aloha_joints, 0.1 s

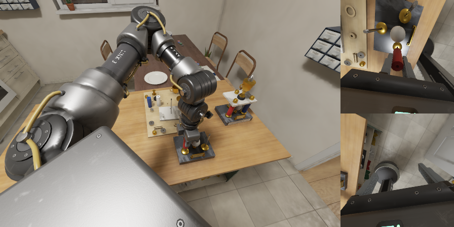R joints 127 40 -128 101 -72 25 145, 528 -352 264, 0 0 -100, 0 -100 0, 110. L joints 105 27 -115 135 -68 -2 -23, 380 190 132, 0 0 -100, -61 -79 0, 25. Torso joints 762. Base. Head 41 48. Camera 110 51 636, 51 44 -74, 65 -76 0
[1.839, 0.465, -2.004, 2.353, -1.183, -0.039, -0.396, 0.23, 2.212, 0.691, -2.240, 1.755, -1.258, 0.431, 2.538, 1.00, 0.762, 0.000, 0.000, 0.000, 0.711, 0.834]

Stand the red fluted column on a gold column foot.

[1.761, 0.456, -2.032, 2.320, -1.174, -0.124, -0.425, 0.18, 2.214, 0.691, -2.240, 1.755, -1.260, 0.432, 2.538, 1.00, 0.761, 0.000, 0.000, 0.000, 0.711, 0.834]
